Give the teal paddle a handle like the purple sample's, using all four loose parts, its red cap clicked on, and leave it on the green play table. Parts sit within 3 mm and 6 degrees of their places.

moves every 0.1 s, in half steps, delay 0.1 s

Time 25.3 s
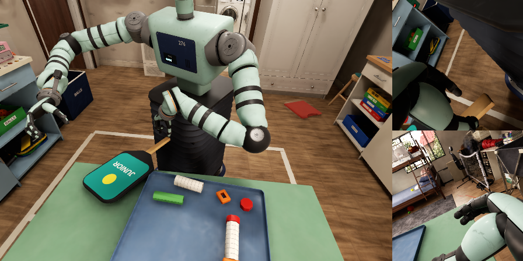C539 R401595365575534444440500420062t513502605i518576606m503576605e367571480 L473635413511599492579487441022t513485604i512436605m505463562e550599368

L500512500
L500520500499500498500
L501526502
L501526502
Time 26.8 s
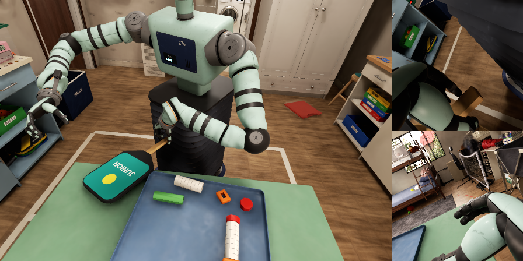C539 R401595365575534444440500420062t513502605i518576606m503576605e367571480 L473645412512599492579486441022t513485604i512436605m505463562e552604372

hold
L499496503t500499500i500502500
L497496504t500496500i500506500
L497496504
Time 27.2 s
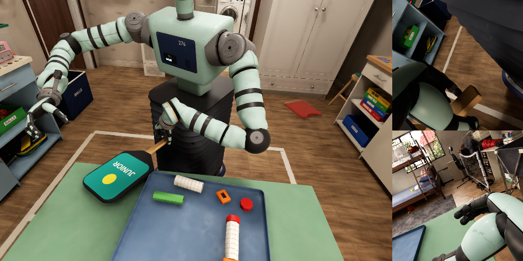C539 R402595365575534444440500420062t513502605i518576606m503576605e367571480 L473645412512599492579486441022t513485604i512437605m505463562e552604372

Lt500496500i500506500
Lt500496500i500506500
Li501506500
Lt500496500i501506500
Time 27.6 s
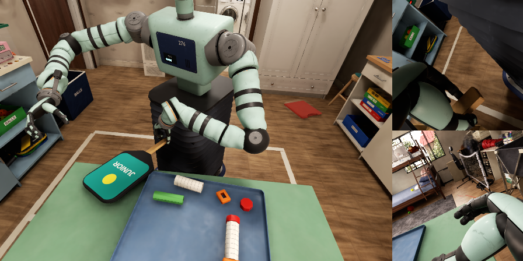C539 R401595365575534444440500420062t513502605i518576606m503576605e367571480 L473645413512599491579486441014t513480604i513444606m505463562e551604372

Lt500496500i501506500
Lt500496500i500503500
Lt500495499i500507498
Lt501489497i502512495m500500497
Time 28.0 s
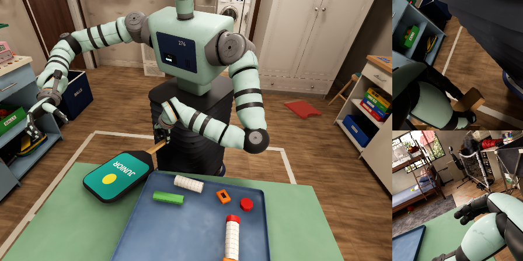C539 R401595365575534444440500420062t513502605i518576606m503576605e367571480 L473645413512599492579486441009t513478605i513448606m505463562e551604372

Lt501484495i503517493
hold
Lt501483495m500500497
L503494501
L503490501501500502500m500500497
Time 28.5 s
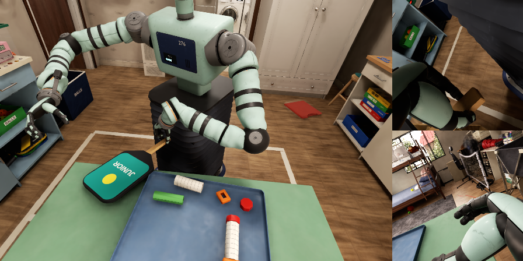C539 R401595365575534444440500420062t513502605i518576606m503576605e367571480 L473645412512599491579486441008t513477604i513450605m505463559e551604372

L500486500502500504500
L500480500502500504500i503516494m500500497
L499472498505500504500
L501468497506500506500
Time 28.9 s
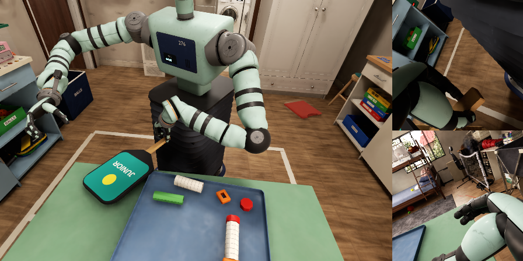C539 R402595365575534444440500420062t513502605i518576606m503576605e367571480 L473642412510599493579488441008t513477604i514450605m505463556e552603371

L500462496505500509500m500499498
L497454495505500509500e506486490
L496446493506500508500
L494440489506500506500
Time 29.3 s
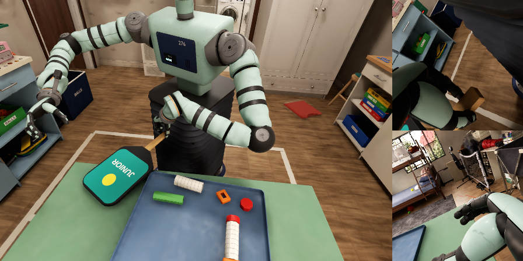C539 R402595365575534444440500420062t513502605i518576606m503576605e367571480 L472634411504600497580495440008t514477605i515450605m505462553e554599369

L491434487503500505500
L489428483502500504500
L484424479
L480422474
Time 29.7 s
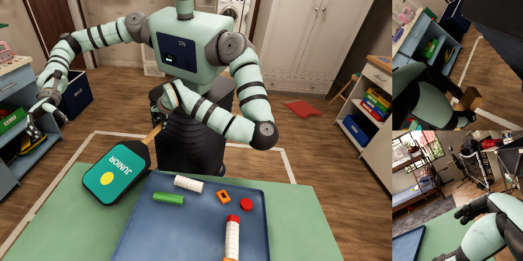C539 R402595365575534444440500420062t513502605i518576606m503576605e367571480 L469618407500600500580500441008t513477604i515450605m505462553e550587361

L478422471t502483495e472448472
L476422467e474450477
L474426464e474450480
L472428460
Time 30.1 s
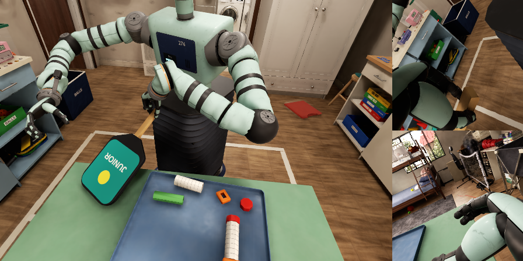C539 R401595365575534444440500420062t513502605i518576606m503576605e367571480 L464601400500600500580500440008t513477604i515450605m505462553e544575355

L468430456
L467434454
L465440451
L462442450
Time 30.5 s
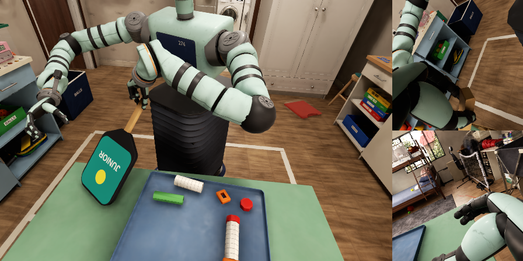C539 R401595365575534444440500420062t513502605i518576606m503576605e367571480 L458588391500600500580500440008t513477604i516450605m505462553e540567353

L460446446
L459450445t503483495
L460456446
L460464446
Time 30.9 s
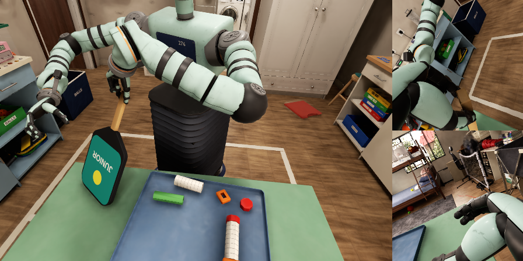C539 R401595365575534444440500420062t513502605i518576606m503576605e367571480 L448577379500600501580500440008t513477604i516450605m505462553e532559352

L463470447498500501500
L466476452
L470480457
L473484462t503483494
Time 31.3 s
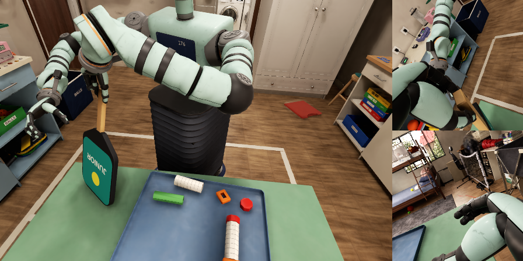C539 R401595365575534444440500420062t513502605i518576606m503576605e367571480 L439570367500600501580500440008t514477605i516450605m505462553e523554353

L479488468
L483494477
L490496485
L496496493
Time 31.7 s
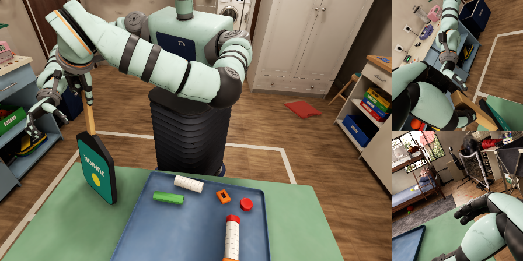C539 R401595365575534444440500420062t513502605i518576606m503576605e367571480 L434568360500600501580500440008t515477604i516450606m505462553e517552354

hold
L502498499
hold
hold
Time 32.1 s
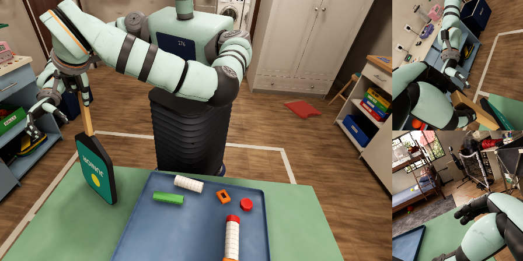C539 R401595365575534444440500420062t513502605i518576606m503576605e367571480 L433568359500600500580500440008t515477604i516450606m505462553e516551354

Rt500502500i500499500m500497500 Lt503485496i500515495
Rt500508500i500493500m500492500 Lt503487497i500512496
Rt500511500i500490500m500488500 L503500501t503489497i500511496
Rt500511500i500490500m500488500 Lt501490498i501510497
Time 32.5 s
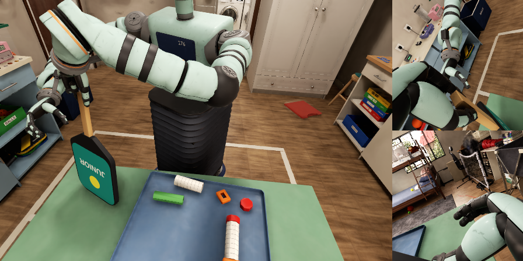C539 R401595365575534444440500420053t513507605i518572606m504571605e367571480 L433568358500600500580500440008t517477604i514450606m505462553e516552354

Rt500509500i500490500m500495500 Lt499491498i500509497
Rt500503500i500495500m500495500 Li501508498
Rt500503500i500496500 Lt499491498
Ri500497499m500499499 Lt499492498i501508498
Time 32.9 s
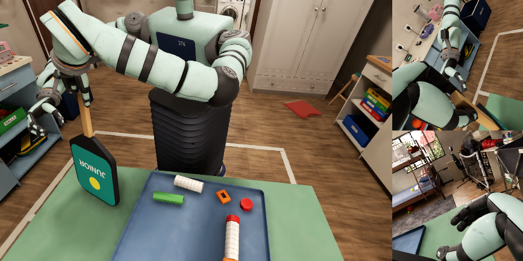C539 R401595365575534444440500420034t513516605i518562606m504562605e367571480 L433568358500600500580500440009t516477605i513449606m506462553e516552354

Rt500506499i500494499m500498499
Rt500501500i500499500m500499500
Ri500502501m500500501 L500498500i501508497
R505498502i500503500 L495498491t499493498m500500501
R513502502i500501500 L487498480
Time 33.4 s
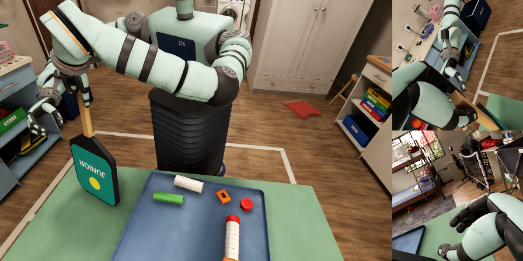C539 R401595365575534444440500420029t513519605i518559606m504560605e367571480 L433568358500600500580500440009t516477605i513449606m506462553e516552354

R524508499 L481498469t498492498i501507498
R536514495500502500500 L480498466
R547520486 L482500471
R553520476 L489498479
